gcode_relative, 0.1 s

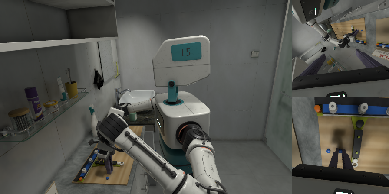R 442 -71 24, 1 0 -100, -37 -93 0, 15. L 381 171 423, 16 -86 -48, 39 50 -77, 128. Base. Camera 296 804 765, -11 -94 -33, -99 13 -7

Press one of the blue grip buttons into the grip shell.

T1 G91 G1 X0.0 Y0.0 Z0.6 A0.0 B0.0 C0.0 S7.8
